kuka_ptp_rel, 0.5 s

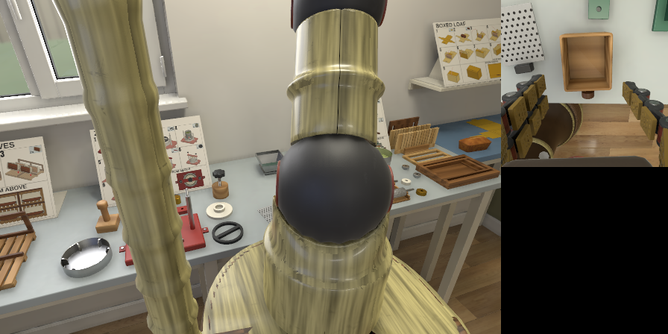R joints 21 37 27 88 0 28 -30, 586 -217 117, 1 -1 -100, 15 -99 1, 90. Torso joints 415. Base. Camera -240 148 690, 86 -17 -48, -22 -98 -4

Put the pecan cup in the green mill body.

PTP_REL {A1 0.48, A2 3.30, A3 0.71, A4 -1.97, A5 -0.16, A6 -1.47, A7 -0.33}
